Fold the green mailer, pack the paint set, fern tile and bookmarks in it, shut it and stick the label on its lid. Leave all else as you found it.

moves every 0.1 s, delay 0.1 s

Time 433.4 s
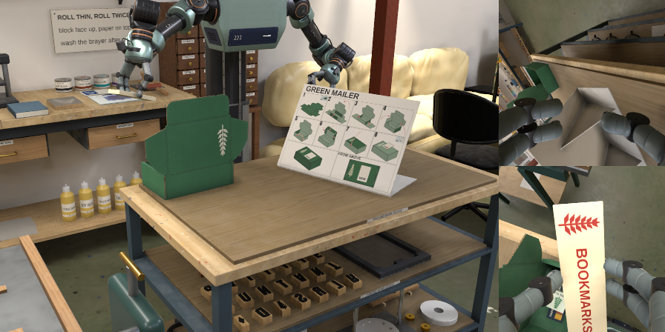C519 R419581639484594469418505558040t500473645i512529647m488530646e408562725 L567609773448558437572570506034t500526629i512475630m488475630e589588888

R534540510507509494500
R533540510507509494500
R534540510507509495500
R534540510507509495500
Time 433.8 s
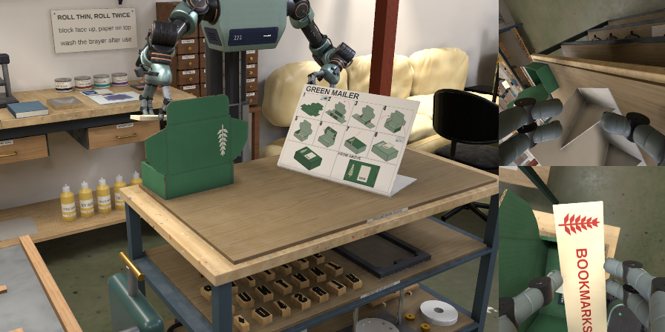C519 R433599643488598481428504569040t500473645i512529647m488530646e419571725 L567609773448558437572570506034t500526629i512475630m488475630e589588888

R534539509507509495500
R534540510507509495500
R532537509506509495500
R520524506504506497500
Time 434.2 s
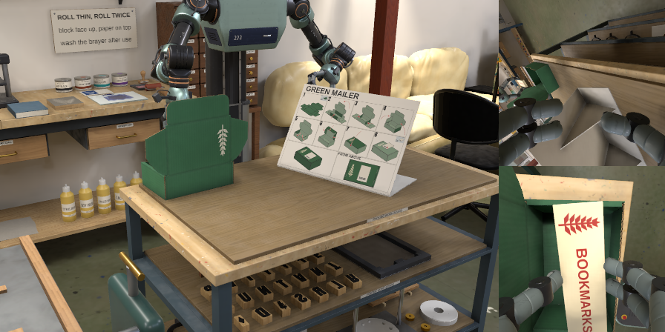C519 R448617647493600493438501578040t500473645i512529647m488530646e431578725 L567609773448558437572570506034t500526629i512475630m488475630e589588888

R507507503
hold
hold
hold
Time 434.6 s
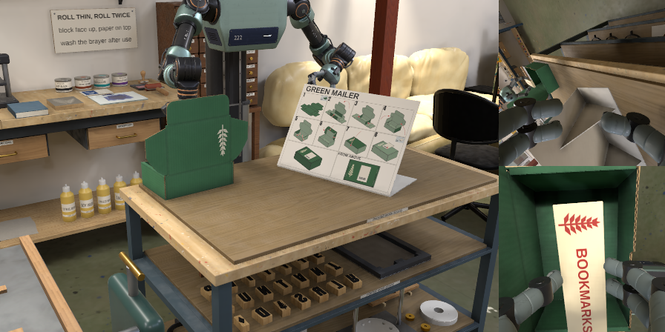C519 R453623648495600497442499581040t500473645i512529647m488530646e435579725 L567609773448558437572570506034t500526629i512475630m488475630e589588888

hold
R500499500
hold
hold
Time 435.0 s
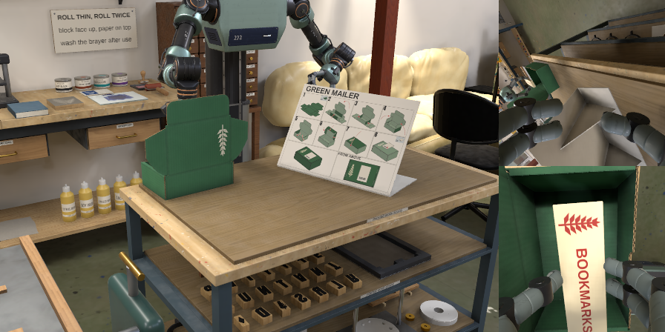C519 R453623648495600497442499581040t500473645i512529647m488530646e435579725 L567609773448558437572570506034t500526629i512475630m488475630e589588888

hold
R501515498
R503532495500501500500
R503541496
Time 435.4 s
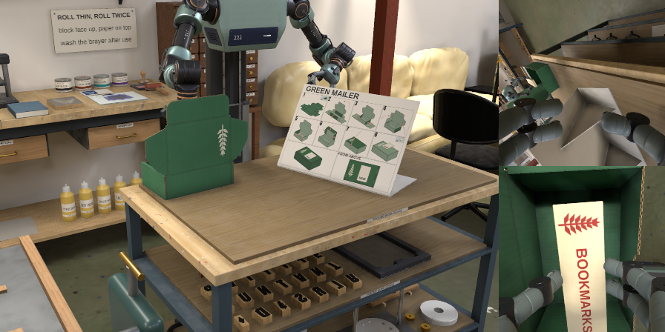C519 R453628647495600497442499581040t500473645i512529647m488530646e436579725 L567609773448558437572570505034t500526629i512475630m488475630e589588888

R501538499
R500527501499500500500
R499513502
R499504502
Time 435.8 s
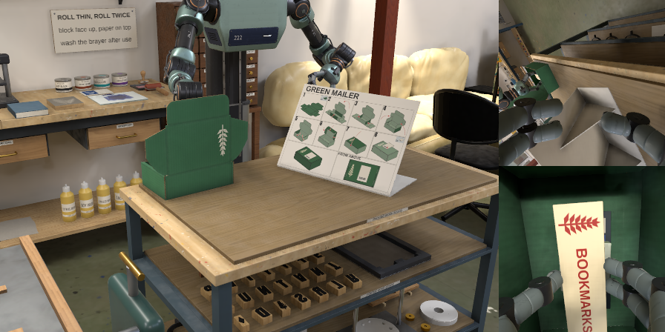C519 R454641646495600497443500582040t500473645i512529647m488530646e440581726 L567609773448558437572570506034t500526629i512475630m488475630e589588888

R500502502
Ri500486496
hold
hold
